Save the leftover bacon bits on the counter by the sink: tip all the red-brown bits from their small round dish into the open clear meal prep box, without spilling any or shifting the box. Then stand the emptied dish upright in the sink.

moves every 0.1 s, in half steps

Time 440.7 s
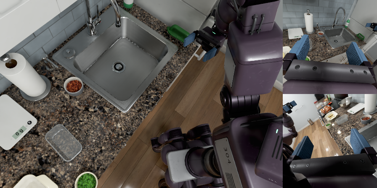C568 R570642356421507439442525578094e576565350 L522620221458507591591499542094e563688134

hold
R506502506505500497500
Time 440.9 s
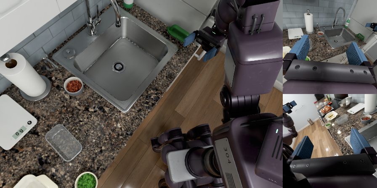C568 R570642356421507439442524578094e576565350 L522620221458507591591499542094e563688134

R518502512512502492500
R533500522522506483500
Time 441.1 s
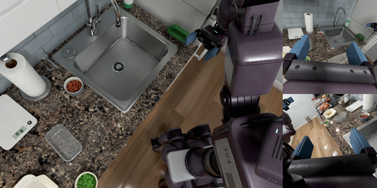C568 R572643358420514441444522580094e576565350 L522620221458507591591499542094e563688134

R547496532532510472500
R554486532536516463500
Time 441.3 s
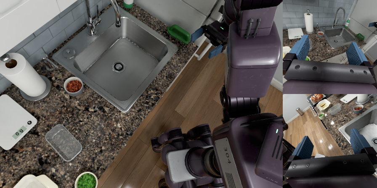C568 R578642361421531448451518585094e574564346 L522620221458507591591499542094e563688134

R553476527534520457500
R548468519532524453500e460494416
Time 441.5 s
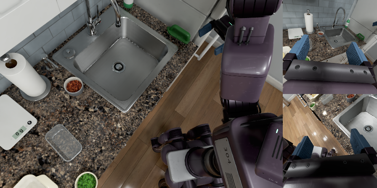C568 R584639364423549459461514591094e569564339 L522620221458507591591499542094e563688134

R543462511529528453500e463494405
R539456501527532454500e443512408
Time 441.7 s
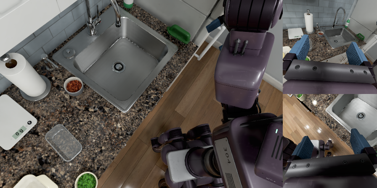C568 R588635365429566474473510596094e565563329 L522620221458507591591499542094e563688134

R533456496525534453500e429530415
R525458491520536454500e439532409
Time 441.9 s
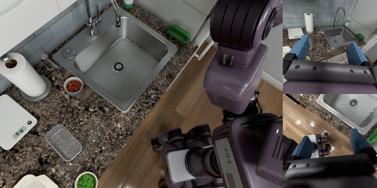C568 R592630365440579489488505599094e558566320 L522620221458507591591499542094e563688134

R520458487517538456500e438542419
R520460483516542459500
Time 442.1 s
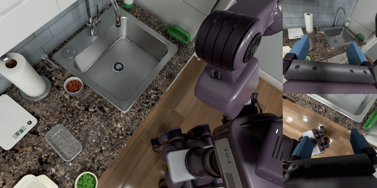C568 R595625363452588502503499600094e551570310 L523620221458507591591499542094e563688134

R514464481517544460500
R508468478516546461500
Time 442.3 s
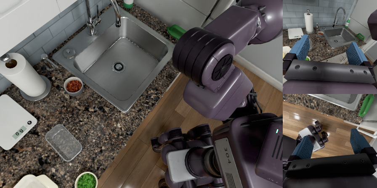C568 R596622361467593515519491598094e542578305 L522620221458507591591499542094e563688134

R505470475514546462500
R504474476515548464500
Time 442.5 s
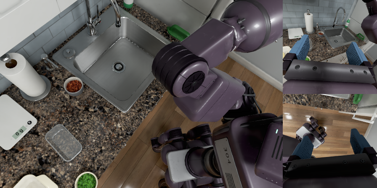C568 R597618358484596525534482592094e533588303 L522620221458507591591499542094e563688134

R499478477514550467500e429606508
R495480474514550467500e434612519
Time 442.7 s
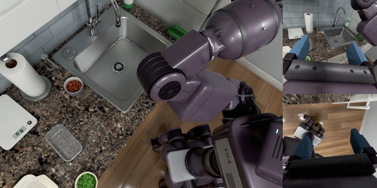C568 R596616355501595531549472583094e525600303 L522620221458507591591499542094e563688134

R494482475515550469500e444612527
R493486474515550469500e453612535
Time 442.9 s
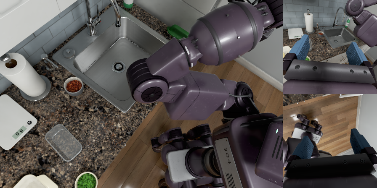C568 R596614353519592535559461570094e519612306 L522620221458507591591499542094e563688134

R491490475515550469500
R489492476517550470500
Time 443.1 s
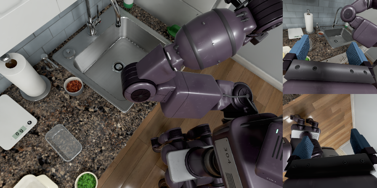C568 R595613350536586535566449556094e515624310 L522620221458507591591499542094e563688134

R488492477517550470500
R488494477518550469500e489610564
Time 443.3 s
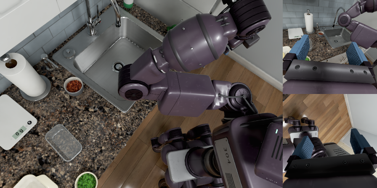C568 R594612347552579533569439539094e512636315 L522620221458507591591499542094e563688134

R486496478520550468500e498610570
R483498480521550470500e506604572
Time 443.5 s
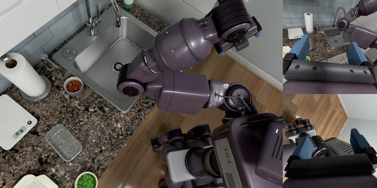C568 R592611345567570527566428521094e512648323 L522620221458507591591499542094e563688134

R481498479521550470500e516598573
R481498479523548469500e524592575
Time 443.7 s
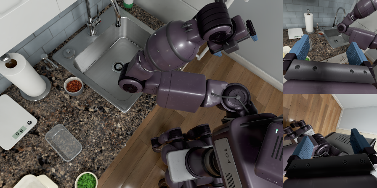C568 R590611342578559519560420503094e513659331 L522620221458507591591499542094e563688134

R480498480523546469500e532588575
R478500481523546469500
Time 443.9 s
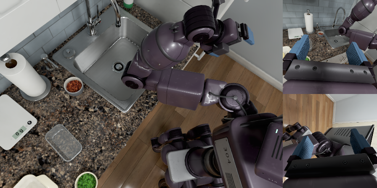C568 R587611340587548510549414486094e517668339 L522620221458507591591499542094e563688134

R478500481523544469500
R483500485519534474500
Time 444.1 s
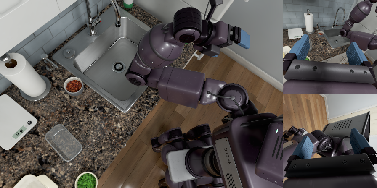C568 R585611338593537499535411472094e521676347 L522620221458507591591499542094e563688134

R486500490512522482500
R493500493506512491500
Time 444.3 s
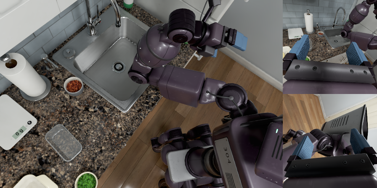C568 R584611337595532494528410466094e524680351 L522620221458507591591499542094e563688134

R498500497503506498500
hold
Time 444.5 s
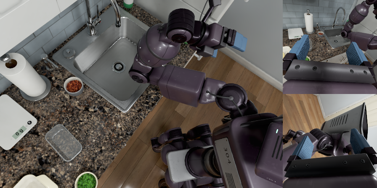C568 R584611337595532493527410465094e525681352 L522620221458507591591499542094e563688134

R500500500500500500500
hold
R497500499502502496500
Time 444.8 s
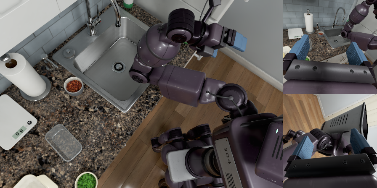C568 R584611337595532493527410465094e525681352 L522620221458507591591499542094e563688134

R493500497505508492500
R486500493510518486500
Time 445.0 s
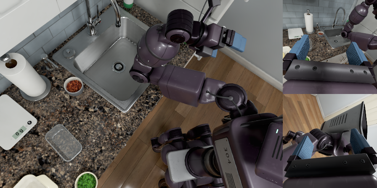C568 R583611337595529491524410463094e526682353 L522620221458507591591499542094e563688134

R477500486516526478500
R473500484522532471500e553538561
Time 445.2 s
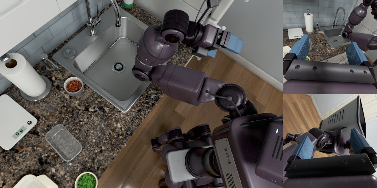C568 R581611335596522483513411456094e530686357 L522620221458507591591499542094e563688134

R469502482524536468500e561534568
R465504482524538468500e563530564
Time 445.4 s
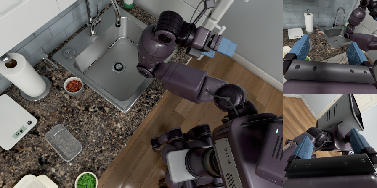C568 R578611333595513472496415447094e537690365 L522620221458507591591499542094e563688134

R460504483524538468500e564526559
R458504482525536465500e566518558
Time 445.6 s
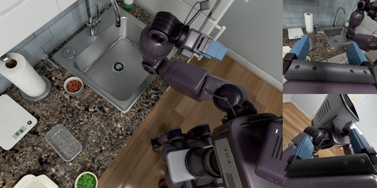C568 R573611331591504460478422442094e543692371 L522620221458507591591499542094e563688134

R459508484525534465500
R453510483525536465500
